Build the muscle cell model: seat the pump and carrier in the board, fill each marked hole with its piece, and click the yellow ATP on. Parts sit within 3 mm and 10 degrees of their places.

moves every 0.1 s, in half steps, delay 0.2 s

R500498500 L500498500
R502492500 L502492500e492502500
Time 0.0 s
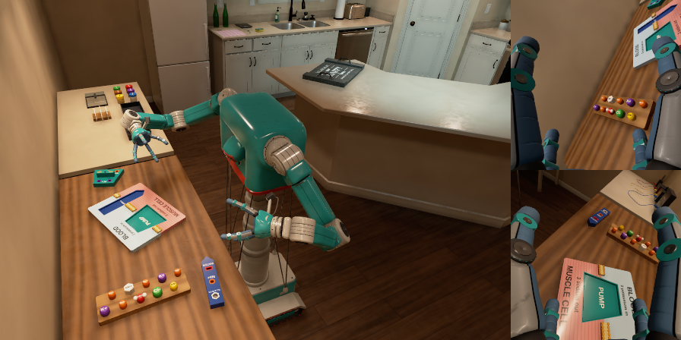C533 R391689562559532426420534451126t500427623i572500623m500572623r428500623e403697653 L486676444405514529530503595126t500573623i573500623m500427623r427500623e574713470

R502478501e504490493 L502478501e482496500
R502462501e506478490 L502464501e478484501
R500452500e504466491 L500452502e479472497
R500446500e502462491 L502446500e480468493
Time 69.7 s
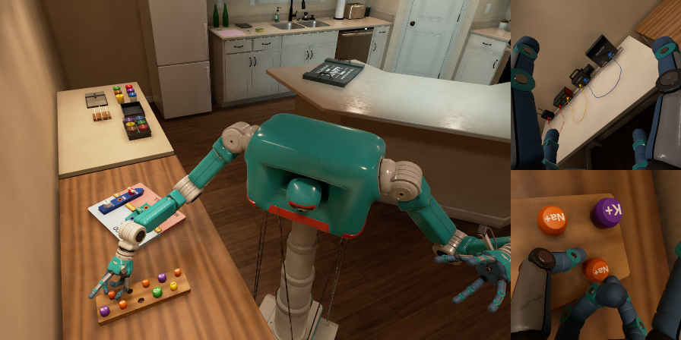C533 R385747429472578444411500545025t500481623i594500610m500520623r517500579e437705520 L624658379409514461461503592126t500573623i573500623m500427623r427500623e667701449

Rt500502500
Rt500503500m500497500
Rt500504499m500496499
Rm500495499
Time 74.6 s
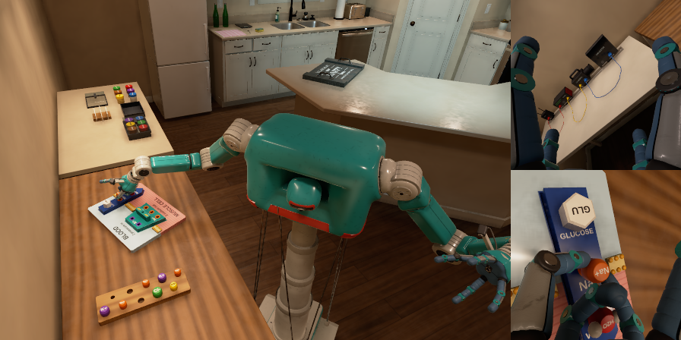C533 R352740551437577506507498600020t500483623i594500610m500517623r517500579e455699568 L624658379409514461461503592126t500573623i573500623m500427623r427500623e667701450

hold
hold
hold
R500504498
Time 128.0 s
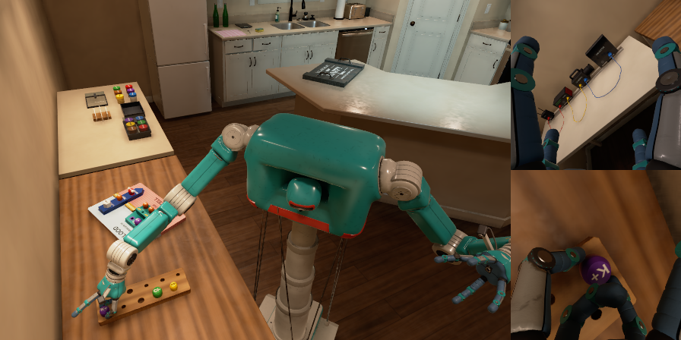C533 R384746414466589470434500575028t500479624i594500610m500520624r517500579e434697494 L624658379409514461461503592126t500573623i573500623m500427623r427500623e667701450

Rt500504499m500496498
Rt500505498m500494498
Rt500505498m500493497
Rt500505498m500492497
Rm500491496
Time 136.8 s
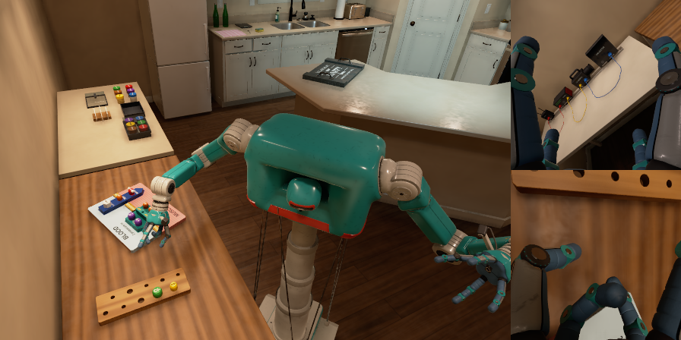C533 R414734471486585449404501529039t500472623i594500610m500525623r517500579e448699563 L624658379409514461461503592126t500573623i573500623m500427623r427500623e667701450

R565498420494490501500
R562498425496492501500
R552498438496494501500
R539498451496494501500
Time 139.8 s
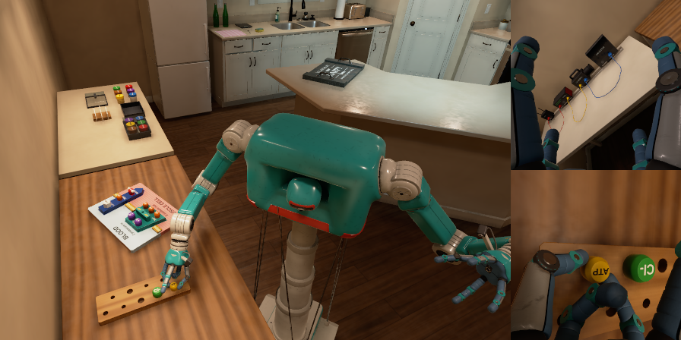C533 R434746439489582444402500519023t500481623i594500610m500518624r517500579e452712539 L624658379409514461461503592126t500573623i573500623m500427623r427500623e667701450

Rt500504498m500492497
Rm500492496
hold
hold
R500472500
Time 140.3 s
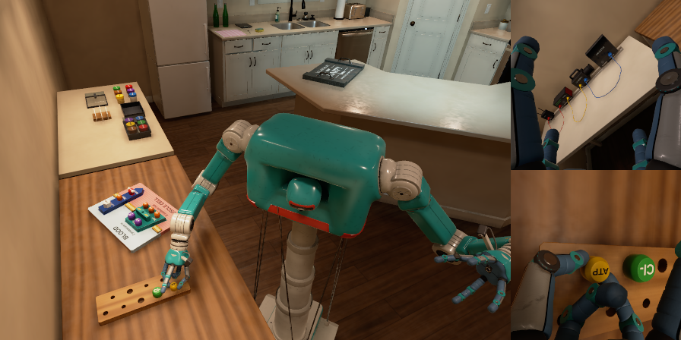C533 R434746439489582444402500519022t500481623i594500610m500517624r517500579e452712539 L624658379409514461461503592126t500573623i573500623m500427623r427500623e667701450

R499448504500502500500
R486440526500510500500
R472442552500520500500
R459462576500530500500
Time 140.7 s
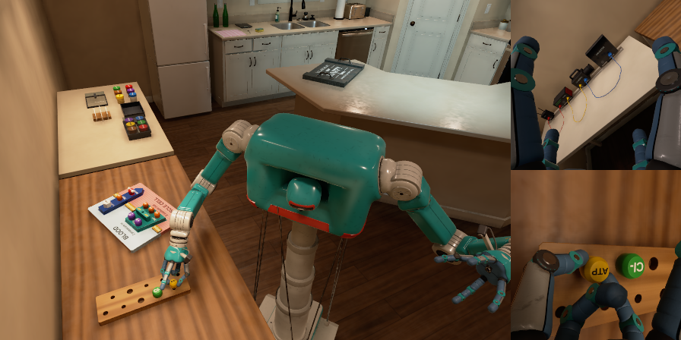C533 R434739439488582444402500521022t500481623i594500610m500516623r517500579e450710540 L624658379409514461461503592126t500573623i573500623m500427623r427500623e667701450

R452482588500536500500e519486567
R449492593502538500500
R446492592500538500500
R446494592500538500500
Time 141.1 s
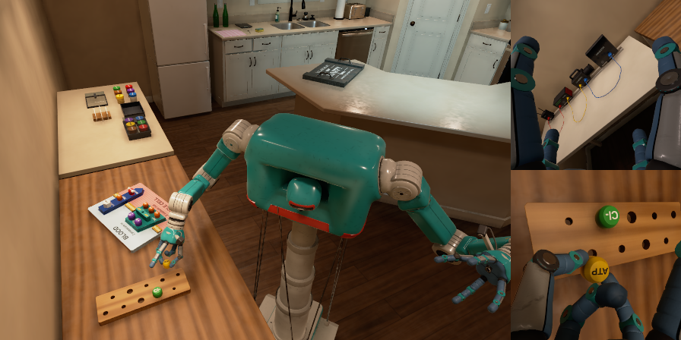C533 R424733457475582449410500543022t500481623i594500610m500516623r517500579e453707553 L624658379409514461461503592126t500573623i573500623m500427623r427500623e667701450

R447494594500538500500
R447492594502538500500
R446492592502536500500e529482542
R446494592500536502500e528482538
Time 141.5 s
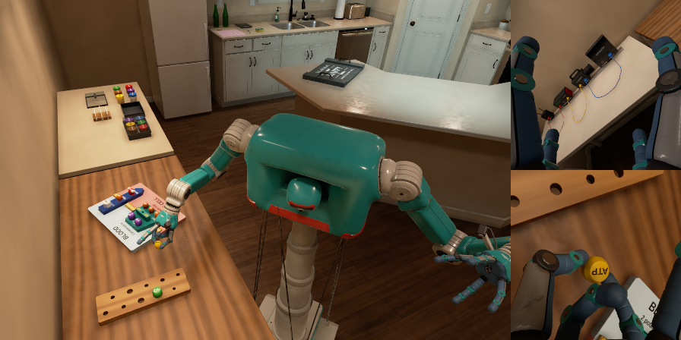C533 R413732475463582457424500565022t500481623i594500610m500516623r517500579e460705563 L624658379409514461461503592126t500573623i573500623m500427623r427500623e667701450

R446494592500538502500e526488531
R448492591500538500500e522490523
R448492591502538500500e519490518
R446492592502538500500e514492513
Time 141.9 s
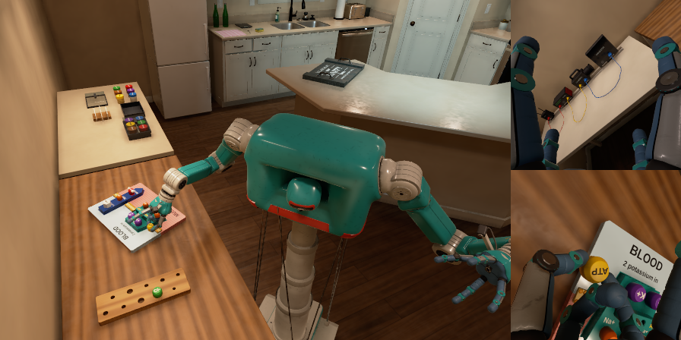C533 R401730496452582469445499584022t500481623i594500610m500516623r517500579e466702571 L624658379409514461461503592126t500573623i573500623m500427623r427500623e667701450

R449492587500536500500e509494510
R458494572500530500500e504496507
R468496555502522501500e501498504
R481496531502512501500e499498502
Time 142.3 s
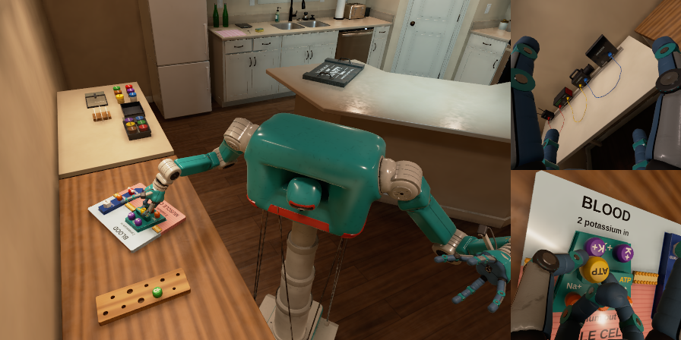C533 R390729516446583484471500596022t500481623i594500610m500516623r517500579e469700574 L624658379409514461461503592126t500573623i573500623m500427623r427500623e667701450

R494496510500504500500
hold
hold
hold
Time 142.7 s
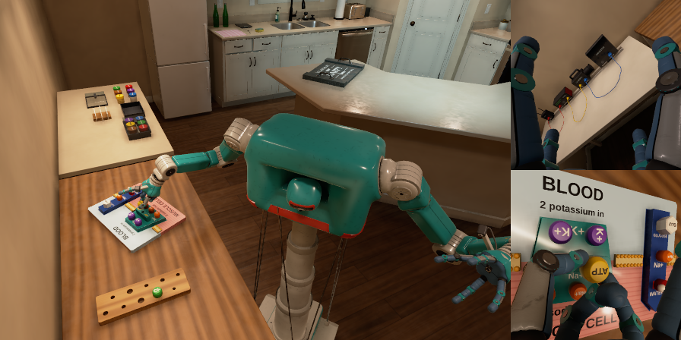C533 R385728525444583490481499598022t500481623i594500610m500516623r517500579e469699575 L624658379409514461461503592126t500573623i573500623m500427623r427500623e667701450

hold
R500506500499500502500
R500512500
R502514501499500502500
R502512500
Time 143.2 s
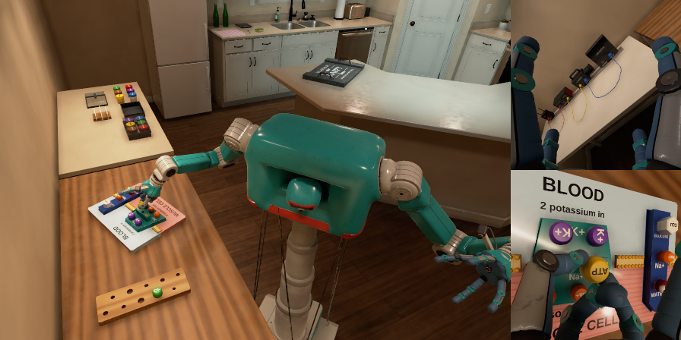C533 R386730524444582490481499598022t500481623i594500610m500516623r517500579e470700575 L624658379409514461461503592126t500573623i573500623m500427623r427500623e667701450

R500510500
R498508500
R500508500
R502506500
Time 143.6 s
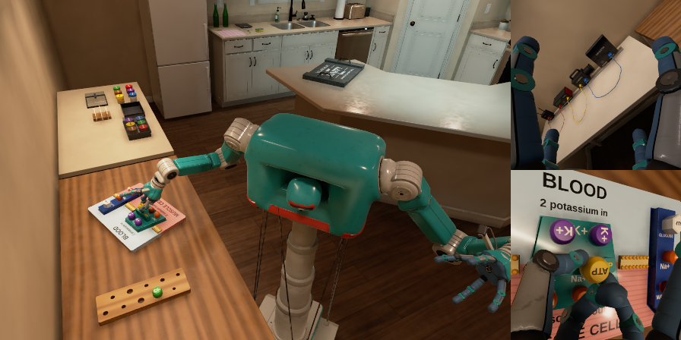C533 R386733524443581489481500598022t500481623i594500610m500516623r517500579e472701574 L624658379409514461461503592126t500573623i573500623m500427623r427500623e667701450

R500504500
R500504500
R500504500
hold
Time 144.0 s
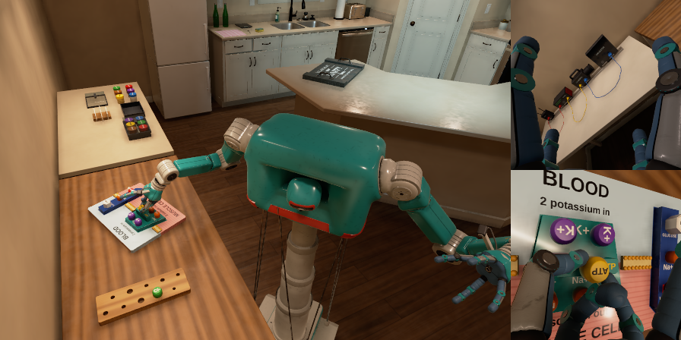C533 R386734524443581489481500598022t500481623i594500610m500516623r517500579e473702574 L624658379409514461461503592126t500573623i573500623m500427623r427500623e667701450

hold
hold
R500502500
R500504500
R500502500
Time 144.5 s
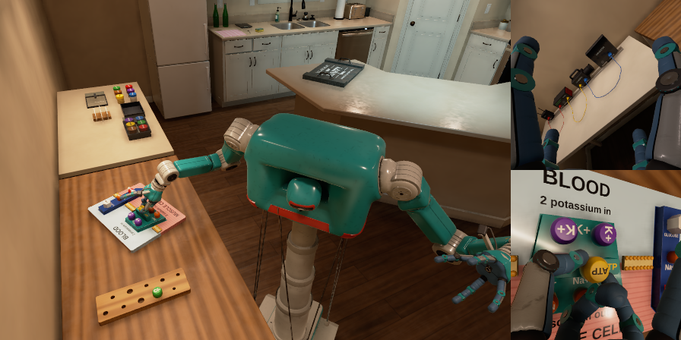C533 R386735524443581489481500598022t500481623i594500610m500516623r517500579e473702574 L624658379409514461461503592126t500573623i573500623m500427623r427500623e667701450

R500500500
hold
hold
Rt500496500m500508500
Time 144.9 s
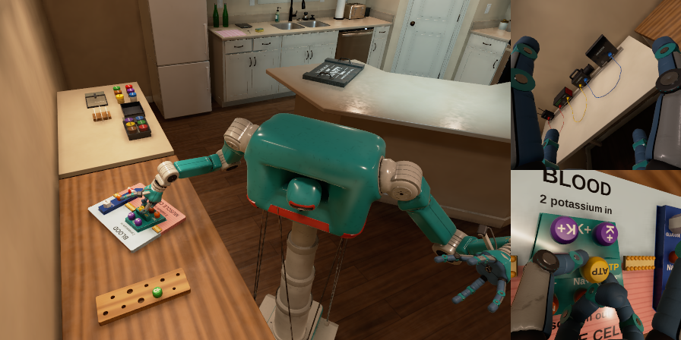C533 R386736525443581489481500598022t500481623i594500610m500516623r517500579e473702573 L624658379409514461461503592126t500573623i573500623m500427623r427500623e667701450

Rt500493500m500509499
Rt500490500
Rt500496500m500507500
Rt500501500m500502501
Rt500504500m500499501
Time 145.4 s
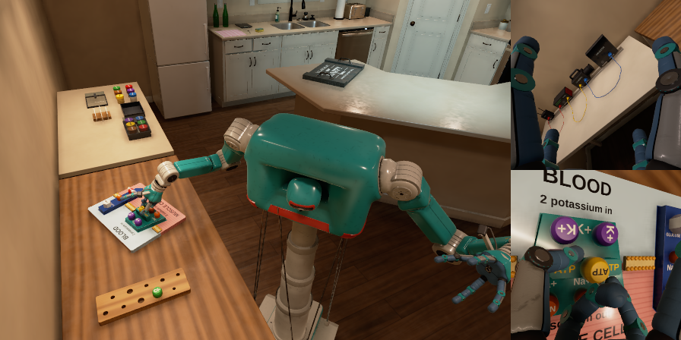C533 R386736524443581489481500598038t500473623i594500610m500524622r517500579e473702573 L624658379409514461461503592126t500573623i573500623m500427623r427500623e667701450

hold
hold
hold
R500480500
R500464502
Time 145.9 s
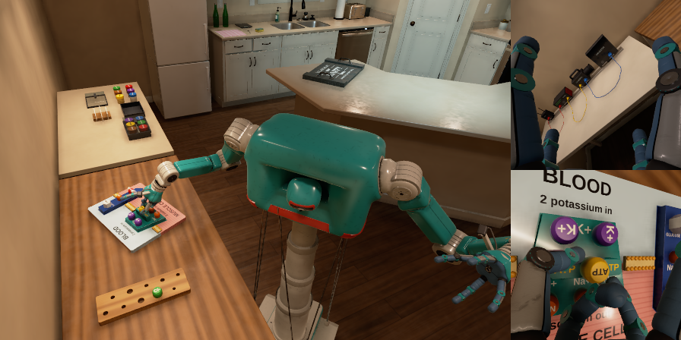C533 R386736524443581489481500598034t500477623i594500610m500524623r517500579e473702573 L624658379409514461461503592126t500573623i573500623m500427623r427500623e667701450

R498466515
R495476528
R495492528e504484517
R497508519e507492511
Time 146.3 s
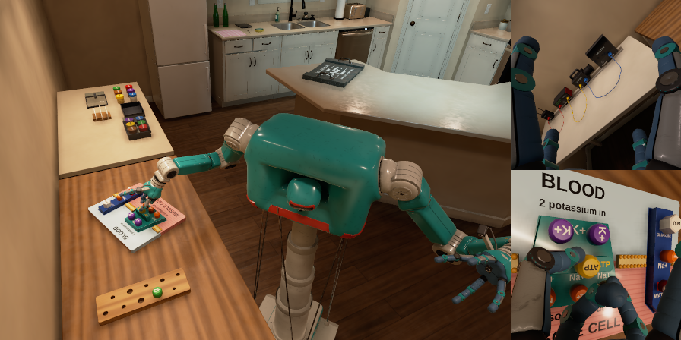C533 R385730527443581489481500598034t500477623i594500610m500524623r517500579e472699576 L624658379409514461461503592126t500573623i573500623m500427623r427500623e667701450

R498510509e505498505
hold
hold
hold
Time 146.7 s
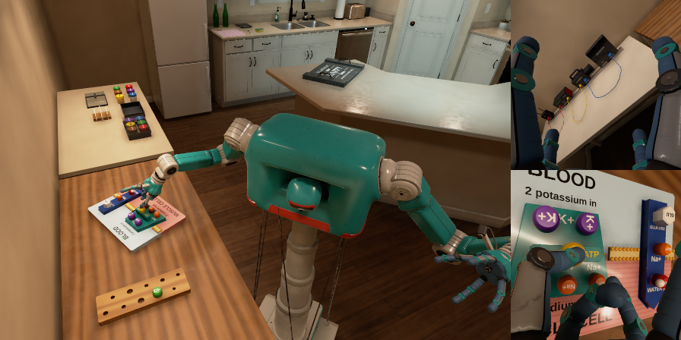C533 R385731530443581489481500598033t500477623i594500610m500524623r517500579e473698578 L624658379409514461461503592126t500573623i573500623m500427623r427500623e667701450

hold
R500502500
R500508500
R500512502
R500518502t500499501
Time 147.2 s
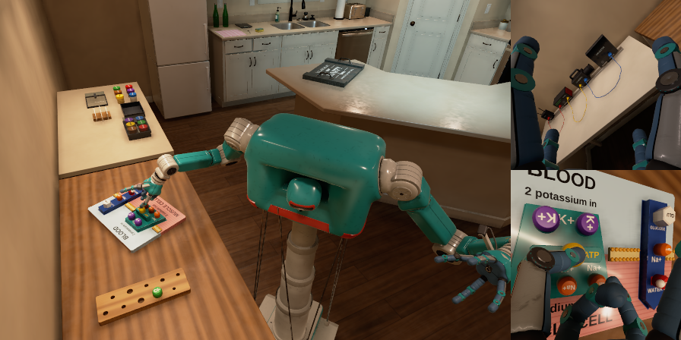C533 R385731530442581489481500598033t500477623i594500610m500524623r517500579e473698577 L625658379409514461461503592126t500573623i573500623m500427623r427500623e667701450

R500524502t500498502
R501528504t500496503
R500528506t500493504
R500532506t500490505
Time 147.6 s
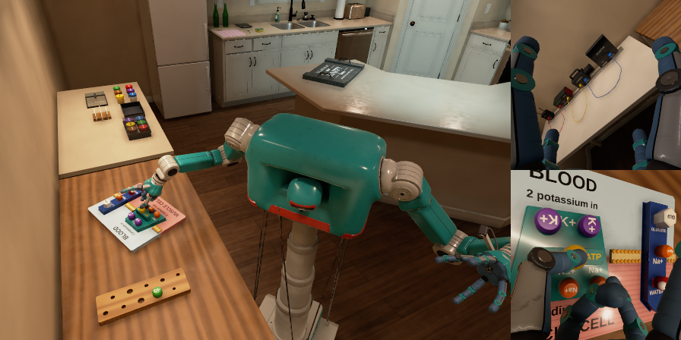C533 R385731529441580488481501598030t500480622i594500610m500524623r517500579e474699577 L625658379409514461461502592126t500573623i573500623m500427623r427500623e667701450

R500534506t500487505
Rt500484505
R498536507t500482505
Rt500482505
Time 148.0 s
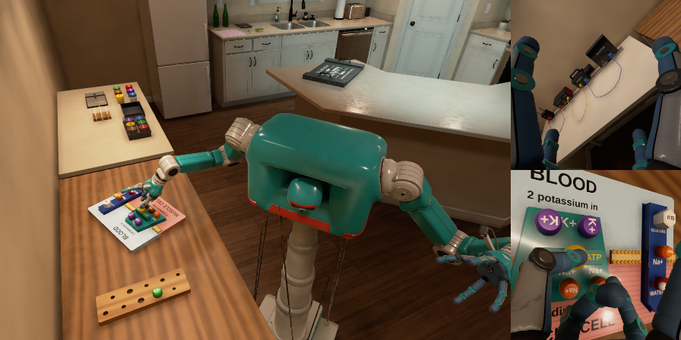C533 R385731529441579487481502598031t500479622i594500610m500524623r517500579e474699577 L625658379409514461461502592126t500573623i573500623m500427623r427500623e667701450

Rt500482505
Rt500483505
Rt500485505
R500524500t500486505
R500502502t500488505
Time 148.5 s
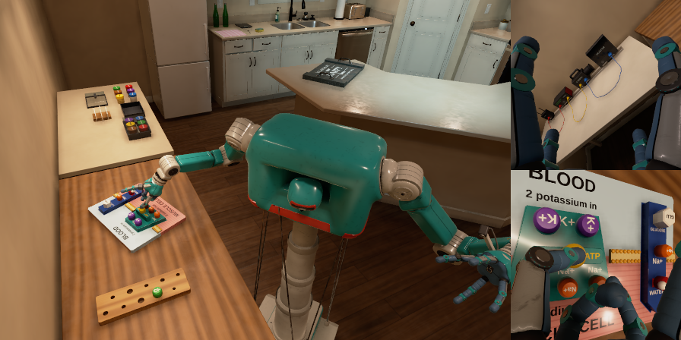C533 R385731530441579487481502598033t500477622i594500610m500524623r517500579e475699577 L625658379409514461461502592126t500573623i573500623m500427623r427500623e667701450

R500468500t500490504
R499430496t500495502
R500404498t500506498e462466520
R500400502t500508497e460460520
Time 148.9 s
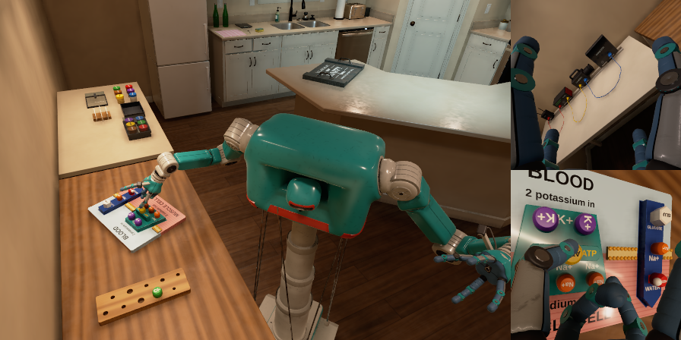C533 R385724530443581489481500598043t500467627i594500610m500524623r517500579e471697579 L624658379409514461461503592126t500573623i573500623m500427623r427500623e667701449

R500414502t500507497e464466513
R500436500t500504498
R500460500
R500482500
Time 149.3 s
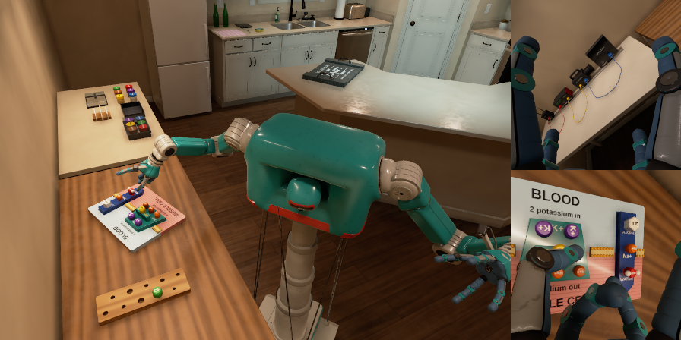C533 R385706530443581489481500598035t500475624i594500610m500524623r517500579e464690582 L624658379409514461461503592126t500573623i573500623m500427623r427500623e667701450

hold
hold
hold
hold
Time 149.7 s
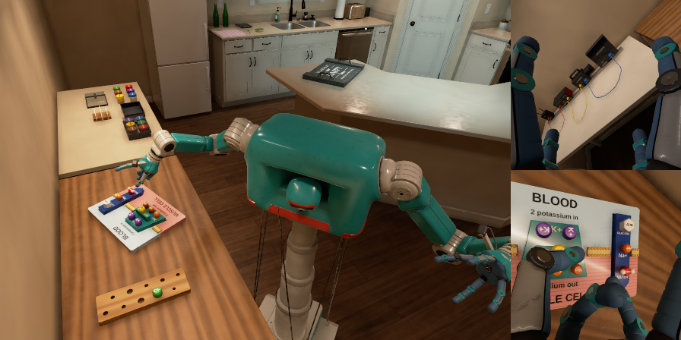C533 R385704530443581489481500598034t500476623i594500610m500524623r517500579e463689582 L624658379409514461461503592126t500573623i573500623m500427623r427500623e667701450

R500498500
hold
hold
hold
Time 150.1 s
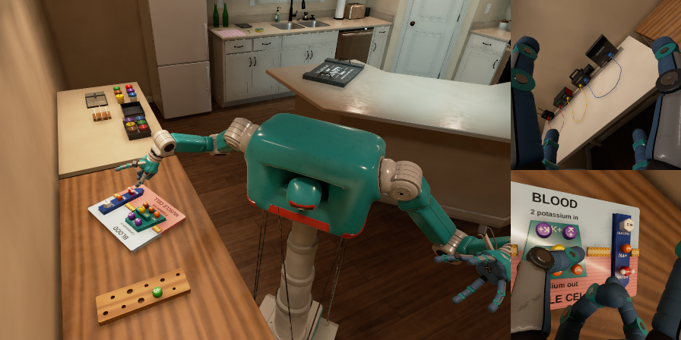C533 R385704530443581489481500598034t500476623i594500610m500524623r517500579e463689582 L624658379409514461461503592126t500573623i573500623m500427623r427500623e667701450

hold
hold
hold
hold
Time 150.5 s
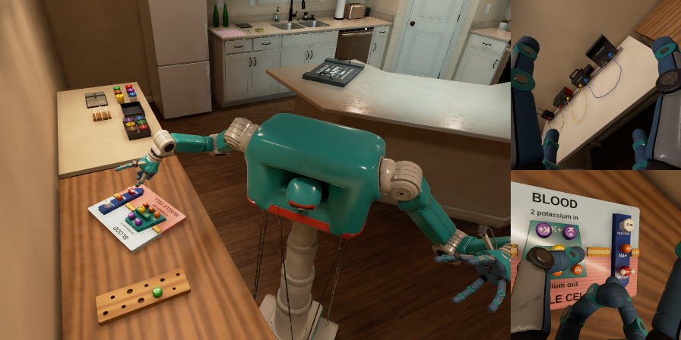C533 R385704530443581489481500598034t500476623i594500610m500524623r517500579e463689582 L624658379409514461461503592126t500573623i573500623m500427623r427500623e667701450

done
